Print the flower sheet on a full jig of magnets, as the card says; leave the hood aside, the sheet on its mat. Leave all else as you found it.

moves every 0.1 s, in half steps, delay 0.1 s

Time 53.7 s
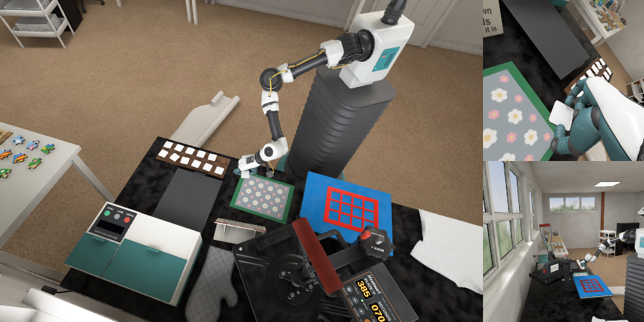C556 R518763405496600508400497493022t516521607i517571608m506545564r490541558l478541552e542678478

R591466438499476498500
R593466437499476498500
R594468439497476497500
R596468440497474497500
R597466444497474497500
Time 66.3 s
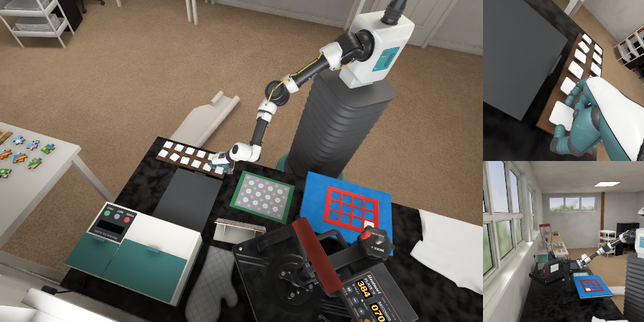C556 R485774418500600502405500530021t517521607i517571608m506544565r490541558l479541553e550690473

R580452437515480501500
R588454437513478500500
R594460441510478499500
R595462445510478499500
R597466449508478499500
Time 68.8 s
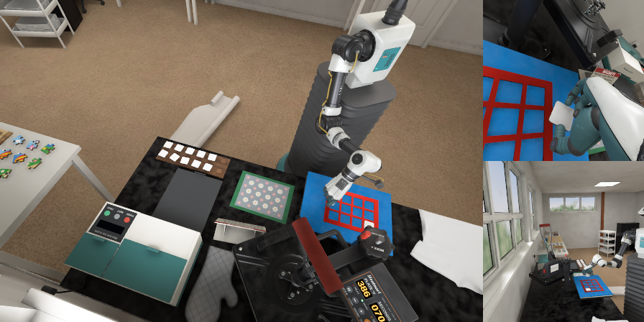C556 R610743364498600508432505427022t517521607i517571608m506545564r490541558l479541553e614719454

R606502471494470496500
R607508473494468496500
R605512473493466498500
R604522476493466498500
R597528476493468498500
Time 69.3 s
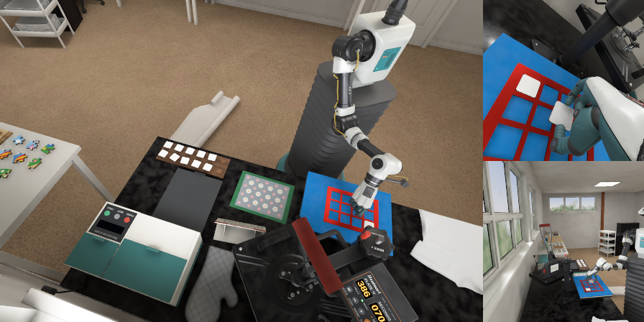C556 R637745356499600503455502411022t517521607i517571608m506545564r490541558l479541553e633717453

R573530484495476497500i501495498r499501499
R542524492496484499500
R516514499
R504504501
hold
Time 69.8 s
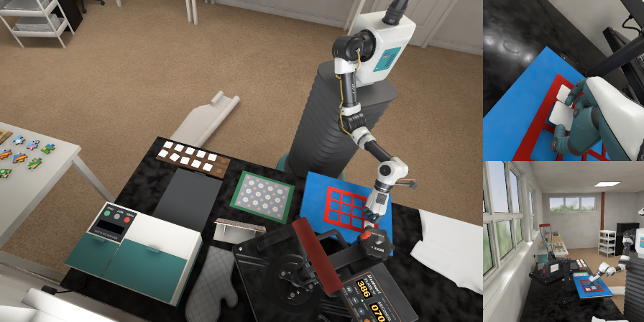C556 R650752352500600500470500405022t517521607i517571608m506545564r490542557l478541552e641715453

hold
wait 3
R497498505
hold
hold
hold
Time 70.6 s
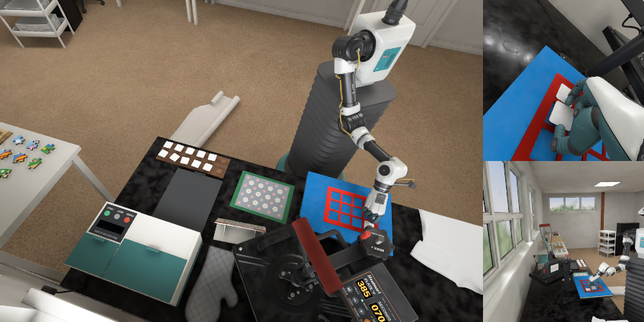C556 R650752353500600500470500405022t517521607i517571608m506545564r490542557l478541552e640715454

R501502502501500491500
R501508502503500484500
R499510503
R501506504501500496500
R503504501
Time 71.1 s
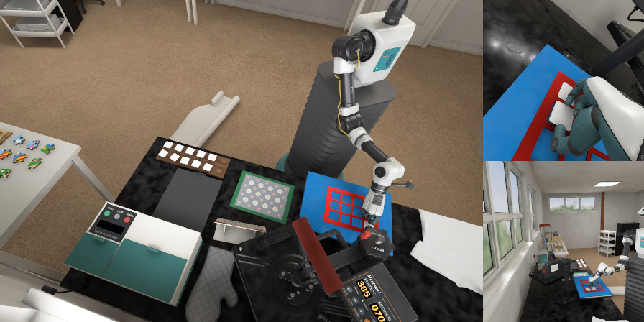C556 R650754353507600501470503405022t517521607i517571608m506545564r490542557l478541552e638716453

R504500499
R502500499492500496500
R501500502487500494500t500502499i501496498
R499500504490500495500t500501500i500499500
Rt500499500i500501500
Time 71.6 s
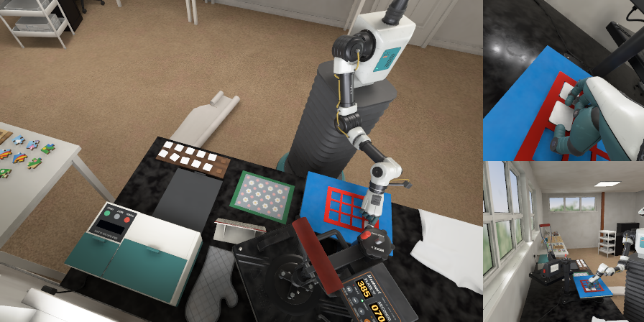C556 R650755352510599496470500405022t517521607i517571608m506545564r490542557l478541552e637717455

Rt499497500i499503500
hold
Rt500499500m500499504r500500502l500499502
Ri500501500m500499505
hold
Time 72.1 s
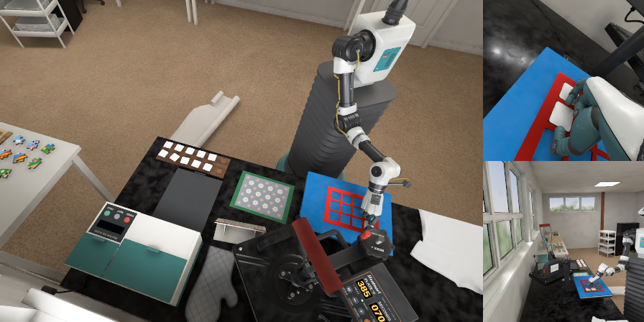C556 R650755352510599495470499405025t516519607i516574608m506544568r490542559l478541554e637717456

Rr500500502l500500502
Rm500500503l501499503
Rm500500504r500500502l501499504
Rr500500502
R501492504t500498500i500502500r500500502
R501484504r500500502
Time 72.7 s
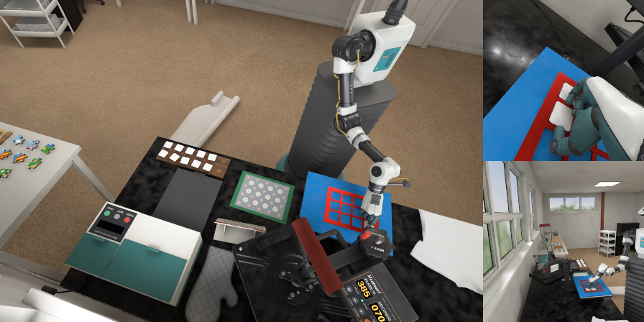C556 R650755352510599495470499405025t517519607i516575608m506544573r490542562l479539558e637717456

R482472508500506500500l500500501
R444462517503516501500m500500501r500500502
R411460525505524503500
R396464529505526503500r500499501
R393472532505526503500r500499501
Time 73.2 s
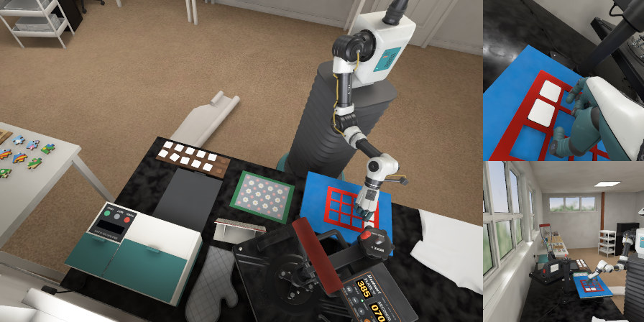C556 R638748356509600496459500409028t517517607i516577608m506544574r490542565l478539559e628720457

R393478532506526504500
R393484532506526504500r500499501
R393488534506526504500
R393492534506526504500
R394496536506524504500
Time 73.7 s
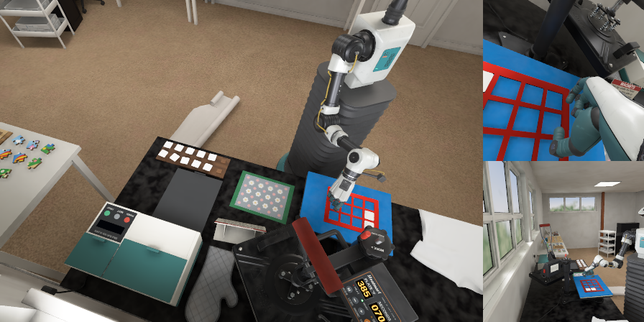C556 R609744364506600499439503421028t517517607i516577608m506544574r490540566l478539559e606721460

R392498536506524506500
R394500537506524506500
R393504538506526506500
R395508539506526506500
R397512539506524506500
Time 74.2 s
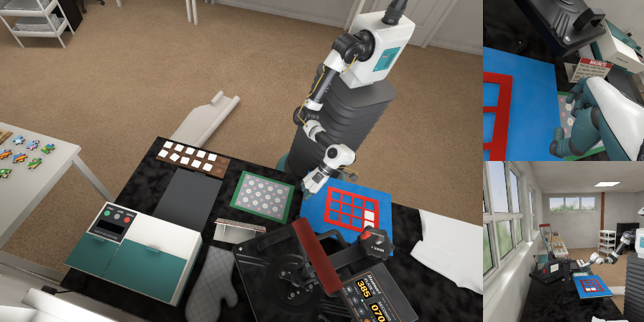C556 R581745373502600504423503437028t517517607i516577608m506544574r490540566l478539559e581715465

R395514539506524506500
R396518541506524506500
R398518541506524506500
R398522543506524504500
R401522544504522505500
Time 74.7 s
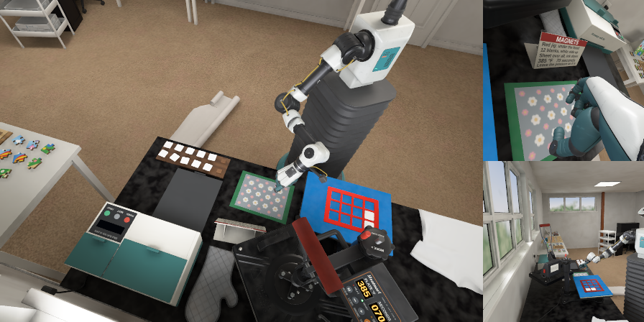C556 R556750383498600509412502453028t517517607i516577608m506544574r490540566l478539559e562703470

R401522546504522505500
R400522548504524505500
R401522550504524505500
R402522554504524505500
R403520556501522504500
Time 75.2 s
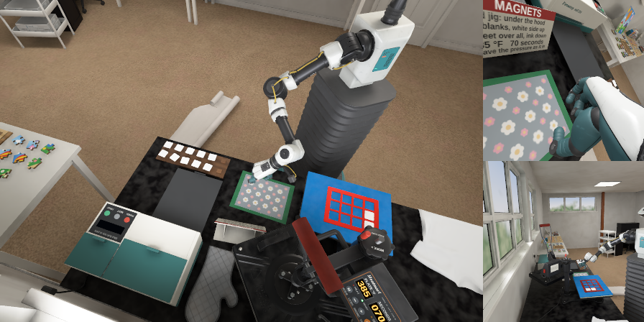C556 R527757396497599513403500475028t517517607i516577608m506544574r490540566l478539559e545683475

R403518558499522503500
R406516559499522503500
R409516562499522503500
R411516568497522503500
R412514572496522501500
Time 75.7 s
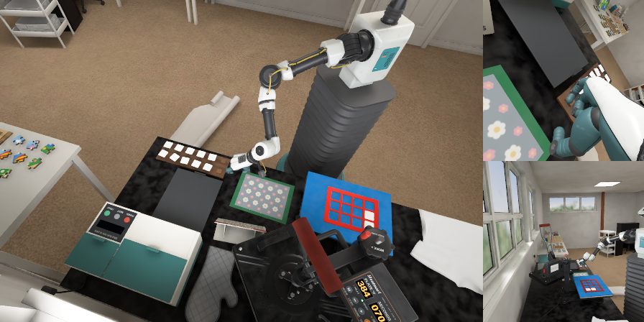C556 R504763410497599513400498493028t517517607i516577608m506544574r490540566l478539559e540672476

R415514575494522500500
R417514579492522501500
R420516584490520501500
R427518585487520500500
R441518577487518500500
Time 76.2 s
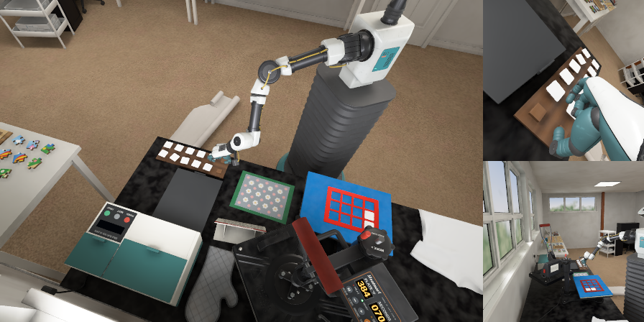C556 R480769431499600506401499514028t517517607i516577608m506544574r490540566l478539559e538668481

R463516554491512499500
R486510528496506499500
R499502511
hold
R504494499
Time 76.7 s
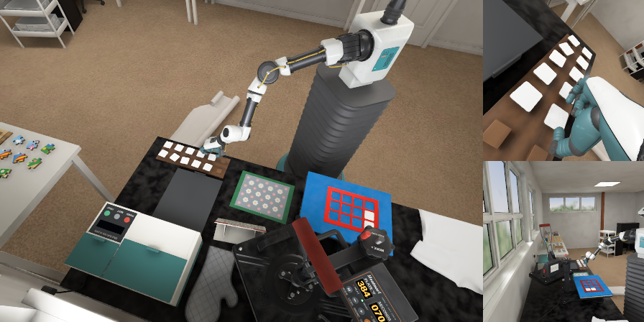C556 R472773441501600500402501522028t517517607i516577608m506544574r490540566l478539559e539673485

hold
hold
hold
hold
R506492500
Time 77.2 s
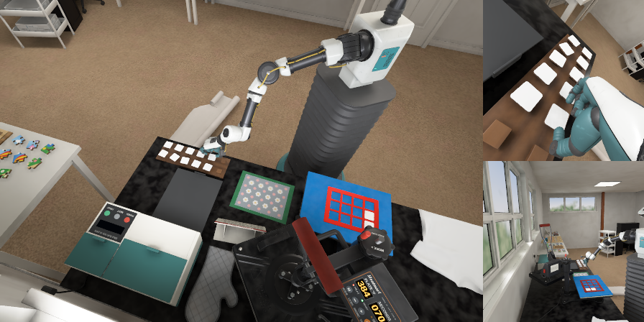C556 R472773441500600500402500522028t517517607i516577608m506544574r490540566l478539559e539673485

R506490498
R506490498
hold
hold
R504502501500504500500
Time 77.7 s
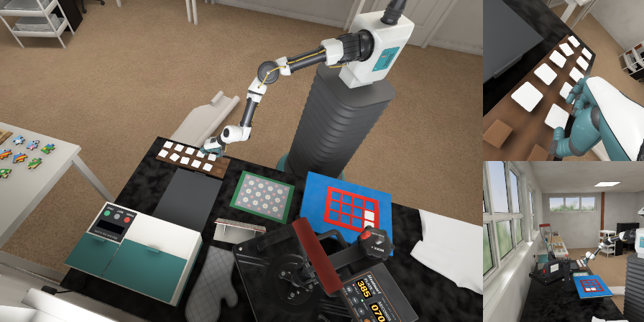C556 R472773440500600500402500522028t517517607i516577608m506544574r490540566l478539559e539672484

R507512502500508500500
R509516501
R507510502
R504506501
R504502501
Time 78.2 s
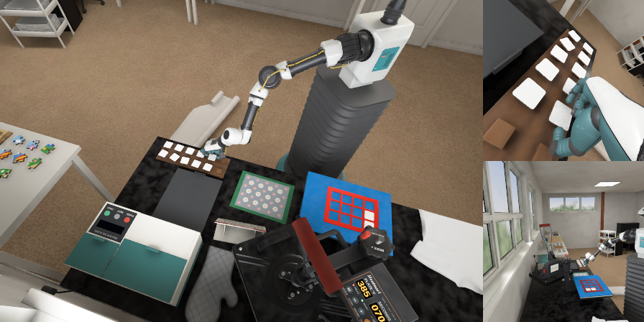C556 R473777440501600500403501525028t517517607i516577608m506544574r490540566l478539559e542680485

hold
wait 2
Rt500506500i500495500
hold
Ri500495500
Rt500499500i500499500
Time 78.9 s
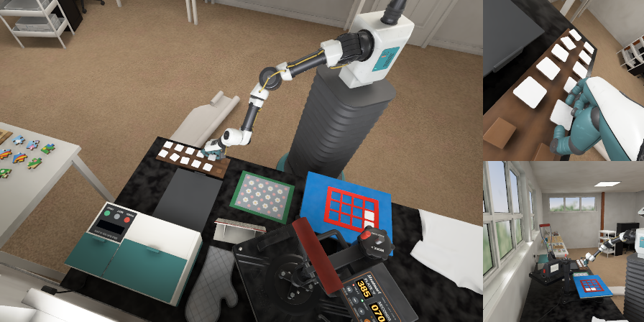C556 R473777441501600500403500525022t517521607i516573608m506544574r490540566l478539559e542681485

Rt500499499i501497499m500500499r500500499
Rt500501499i501496498m500500497r500500497l501500497
hold
Rt500505499i500496499m500500497r500500497
Rt500504499m500500497r500500497l500500498
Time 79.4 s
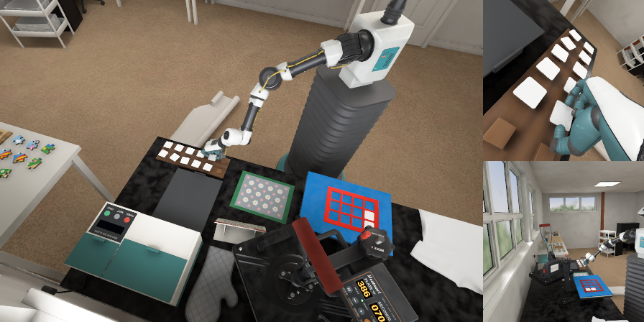C556 R473777440501600500403500525022t517521606i517571607m506544571r490540564l479539557e542681485

Rm500500497l500500498
Rm500500497r500500497l500501498
Rm500500497l501501498
hold
R503486501m500501498r500501498l500501498
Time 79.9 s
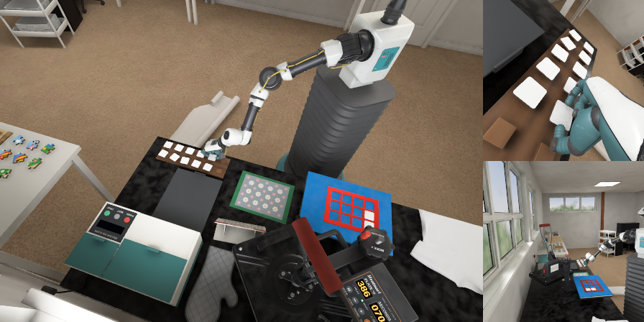C556 R473777440500600500403500525021t517521607i517571607m506544566r490540560l479540554e542681485

R507478496
R528470472508488499500
R553466444516476499500m500500499r500502499
R571464428523470499500
R577466428522468497500
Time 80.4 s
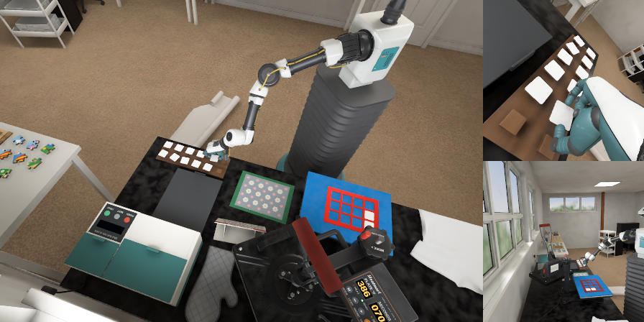C556 R479772433501600508401500514022t517521607i517571608m506545565r490542557l478541552e540674481

R581468428520466496500
R585468432518464496500
R588468435518464496500
R593468437515464495500
R594468441515462495500
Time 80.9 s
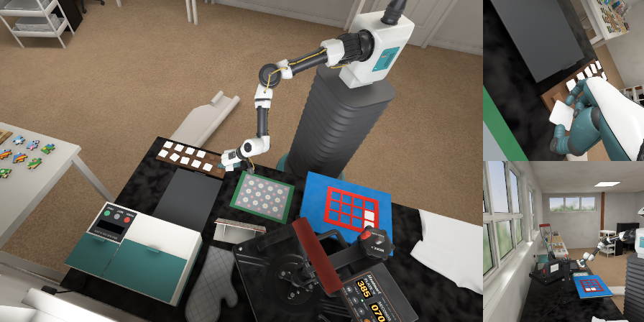C556 R498766417499597523401502487022t517521607i517571608m506545564r490542557l478541552e540672477

R594470445513462496500
R596470447513462494500
R597472451510462492500
R597472455508462493500
R596472459508462493500
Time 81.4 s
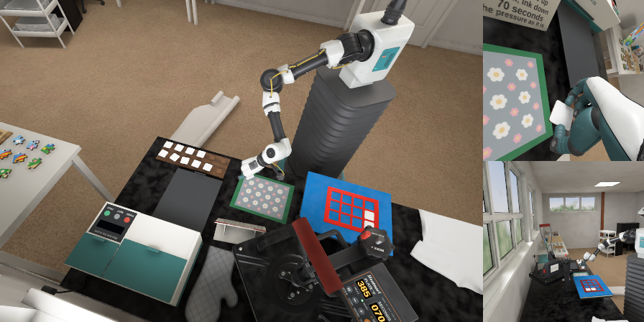C556 R524758402493594534413511452022t517521607i517571608m506545564r490542557l478541552e544680474

R598472459508462491500
R599472461506462492500
R595472464506462492500
R595472468503462491500
R593474469503462491500
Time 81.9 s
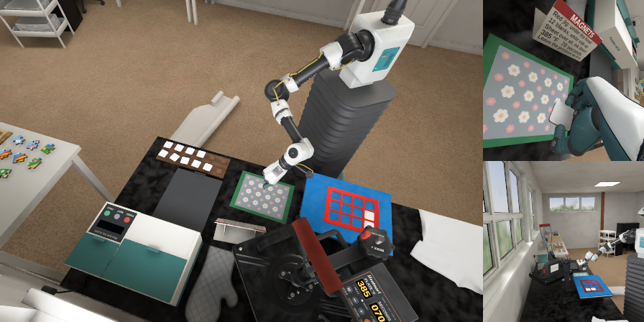C556 R546752393488593536433519429022t517521607i517571608m506545564r490542557l478541552e551691472

R594474471503460491500
R592476471503460489500
R590476474501460489500
R587478477501462489500
R585478478501462489500
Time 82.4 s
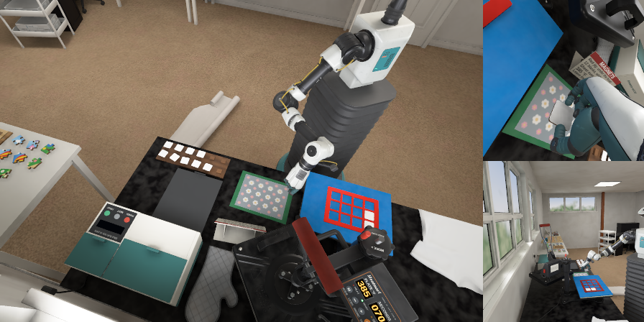C556 R572745384484593532467525409022t517521607i517571608m506545564r490542557l478541552e566706467

R583480478501462489500
R583484478499462490500
R582486481499462490500
R580486482499462490500
R578488482499462490500
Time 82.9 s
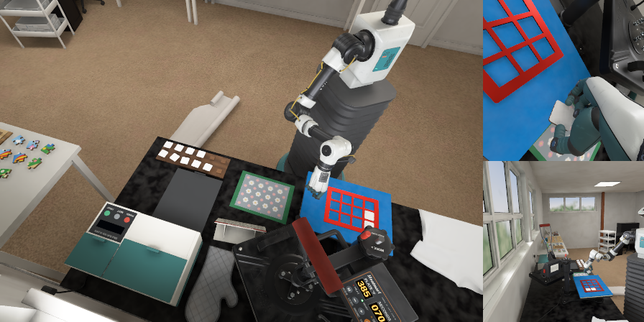C556 R591742379482595527498527404022t517521607i517571608m506545564r490542557l478541552e578712463

R578492482499462490500
R577494485498462488500
R575496485496462489500
R575496483496462489500
R575498483496462489500
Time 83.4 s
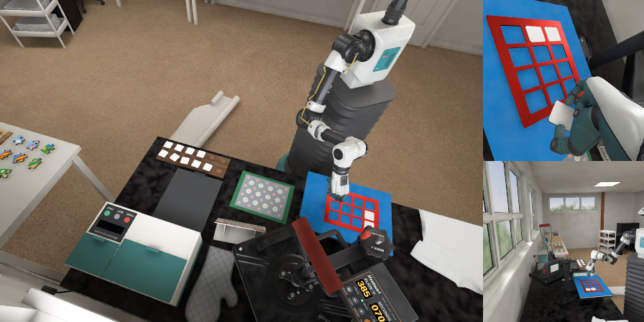C556 R612741373484597518537523410022t517521607i517571608m506545564r490542557l478541552e595717457

R573500486496462489500
R571502487496462489500
R570504487496462489500
R570506487496462489500
R566508489494462489500
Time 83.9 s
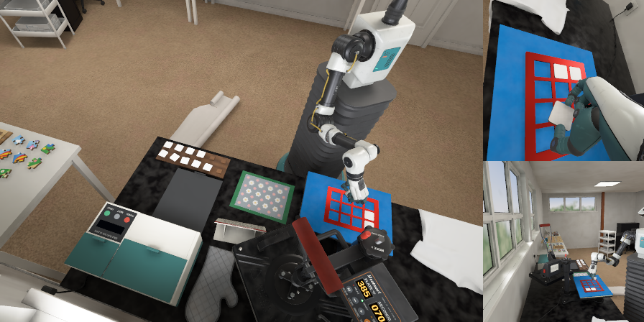C556 R629742369488599511564517425022t517521607i517571608m506545564r490542557l478541552e605718453

R566510489494462489500
R562514490494462489500
R559516489494462489500
R556520492494462489500
R552522493494464489500
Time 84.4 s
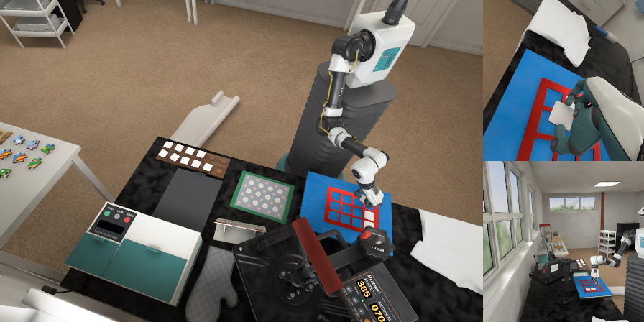C556 R646746365494600504587507451022t517521607i517571608m506545564r490542557l478541552e615716448

R540522495495474491500
R523518499496484495500
R509510501
hold
R503496503500500500500
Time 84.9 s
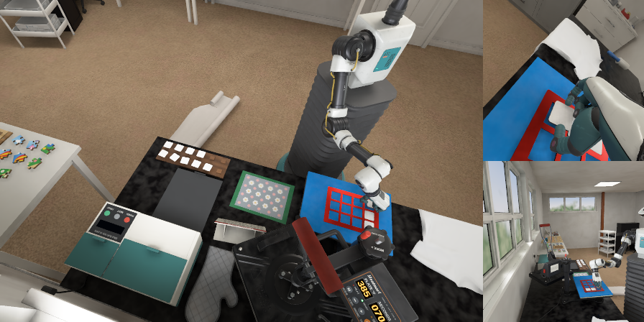C556 R654751364500600500595500470022t517521607i517571608m506545564r490542557l478541552e619714445

hold
hold
hold
R501498502
R499500503
R497500503
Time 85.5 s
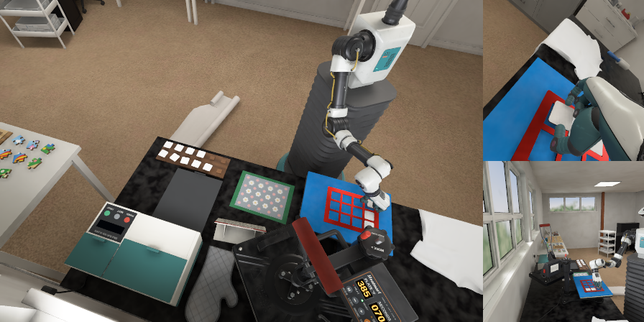C556 R655751364500600500595500470022t517521607i517571608m506545564r490542557l478541552e619714445

hold
hold
hold
R501502502513500502500
R500508500522500503500
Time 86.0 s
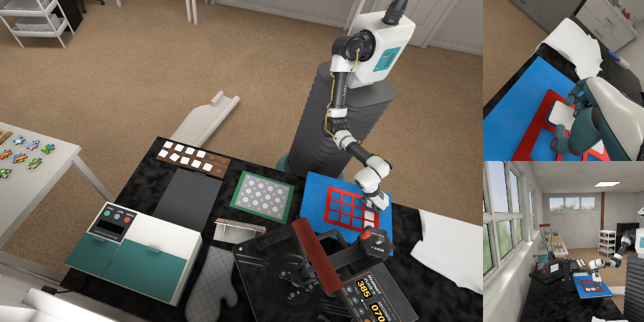C556 R654752364500600501595500470022t517521607i517571608m506545564r490542557l478541552e619714445

R501508497518502503500
R502506499
R504502505
R504500507499500498500
R504500505504500492500
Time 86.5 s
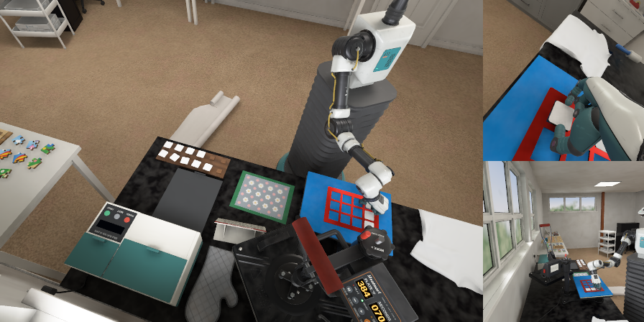C556 R655754364499599511595504469022t517521607i517571608m506545564r490542557l478541552e621711441

R501500502507500489500t501503499i500497499
R498500501505500490500t500501500i500499500
Rt500499500i500501500
Rt500497500i500503500
hold
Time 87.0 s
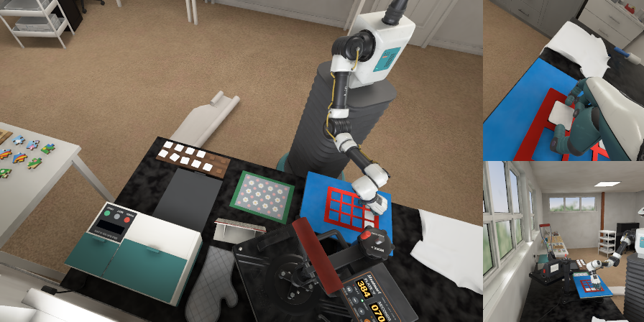C556 R654755364505599515595499470023t517520607i517573608m506545564r490542557l478541552e618710440

Rt500498500
hold
hold
R501486502
R499476503501502502500t499500500
R485466505501514504500m500499504r500498502l500499502
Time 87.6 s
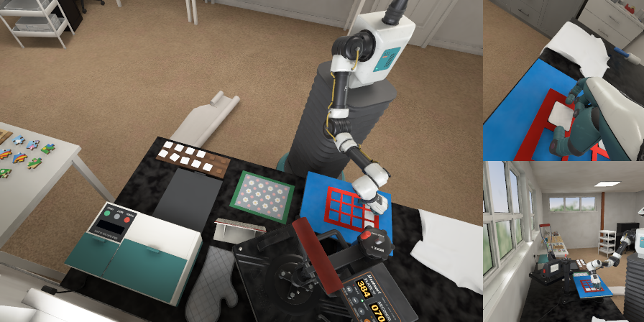C556 R654753364505599515595500469026t517518606i517575608m506545564r490542557l478541552e618710440

R469462508502528506500m500500506r500499504l500499504
R458464512502538506500m500500506l500499503
R452468514502540506500m500500506r500500502
R446474516502538506500r500500502l500500502
R444476517502538506500
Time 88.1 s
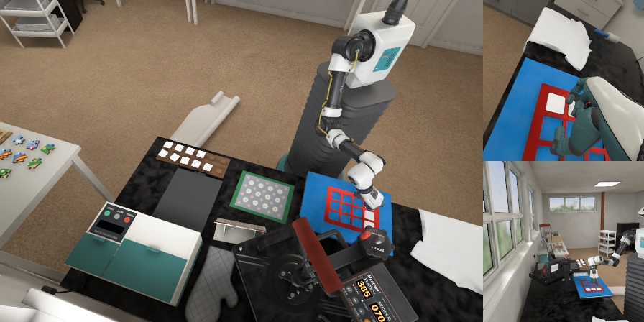C556 R643745367505599515581505442025t516518606i517575608m506544573r490541562l478540556e608715447

R441480518503540508500m500500501r500500502
R437484521503540508500r500500502l500500502
R436488522503538508500
R436490522503536508500r500500502
R434492522503538508500r500499502l501499501
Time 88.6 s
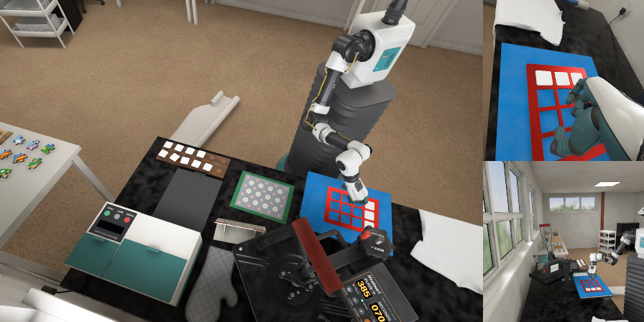C556 R627742371504599515556511418025t516518606i517575608m506544574r490541564l478540559e593716456

R434494522503538508500
R431496521503538508500
R431498521503538508500
R429500522503538509500
R431500521503538509500
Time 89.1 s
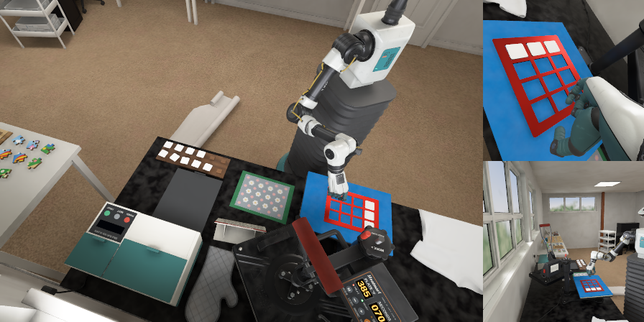C556 R608742377503599517524515404025t516518606i517575608m506544574r490540566l479539559e576712465

R429502522503538509500
R429504522503538509500
R427506522503538509500
R429506522503538509500
R429510522503538509500
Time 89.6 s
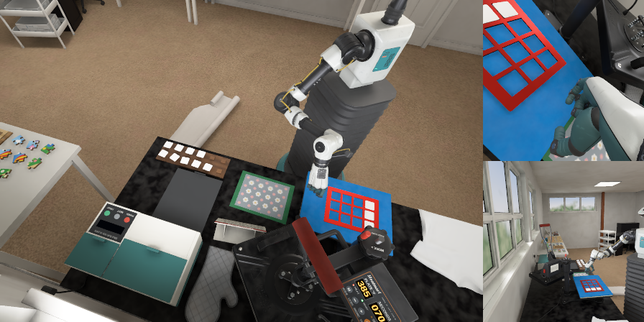C556 R589743382501598519489519402025t516518606i517575608m506544574r490540566l479539559e560702471

R429512522501538510500
R429512522501538508500
R430514524501538508500
R430514524503538509500
R429516522503538509500
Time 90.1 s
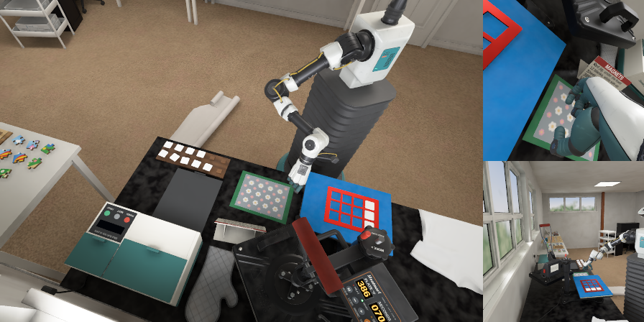C556 R570748388500598520456518412025t516518606i517575608m506544574r490540566l479539559e548688475

R427516522501540508500
R425518523499540509500
R424518525499538509500
R426518525500538506500
R425518527500538506500
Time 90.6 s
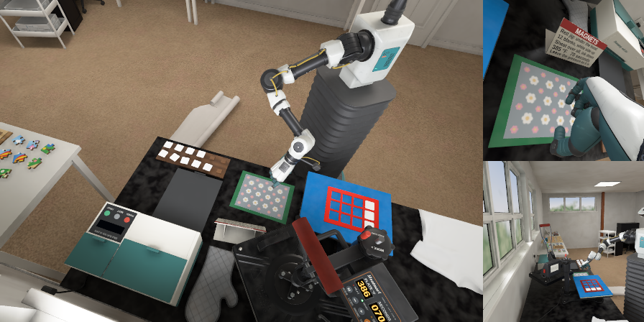C556 R551753394500598520427514433025t516518606i517575608m506544574r490540566l479539559e541675474

R425518527498540507500
R424518530498538507500
R423518534498538507500
R424516536498538507500
R424514538497538505500
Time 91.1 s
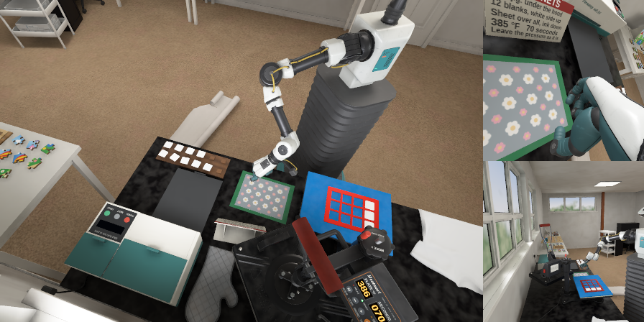C556 R530759402501598518408508461025t516518606i517575608m506544574r490540566l479539559e539667472

R423512541496540506500
R421510541496540506500
R424508542496538506500
R423506547495538504500
R424502549493538504500
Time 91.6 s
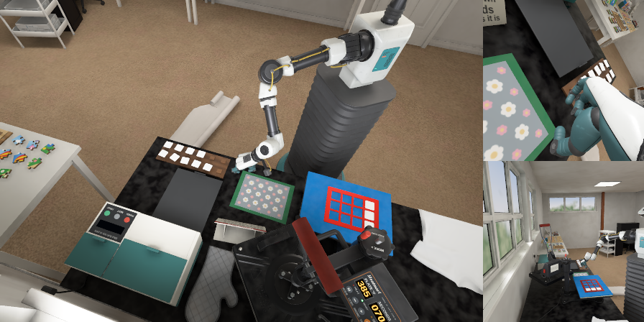C556 R510763412503599513400504495025t516518606i517575608m506544574r490540566l479539559e538662471

R424498551494538506500
R427496552494538506500
R427494554491538505500
R430490555489538506500
R434486556491536505500
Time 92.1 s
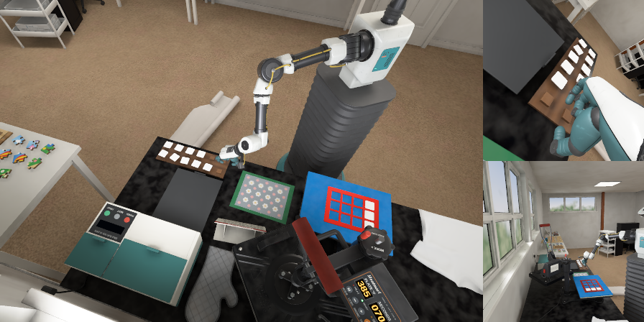C556 R490764425502600504404501529025t516518606i517575608m506544574r490540566l479539559e538658470

R448486547493530504500
R463486535495522504500
R484488520497512503500
hold
hold
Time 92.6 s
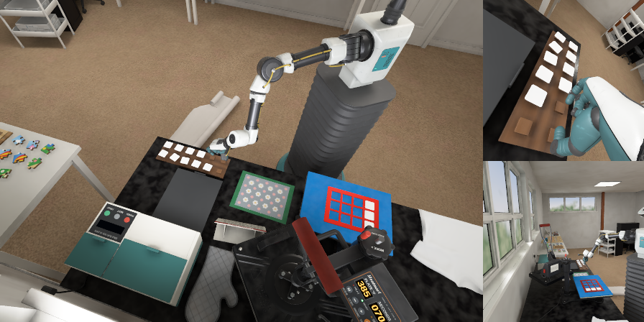C556 R480763432500600500411500545025t516518606i517575608m506544574r490540566l479539559e537658471

hold
hold
hold
B497496502
B492490507
B487484511
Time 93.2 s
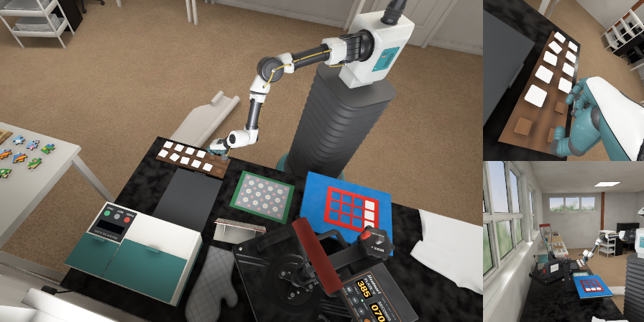C556 R481763432500600500410500545025t516518606i517575608m506544574r490540566l479539559e537658471

B484479514
B482477516
B482477516
B483479514
B487484511
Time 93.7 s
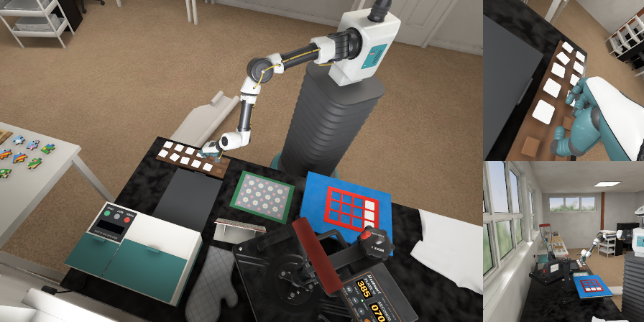C556 R471763427500600500408500540025t516518606i517575608m506544574r490540566l479539559e526658469

B492490507
hold
hold
hold
hold
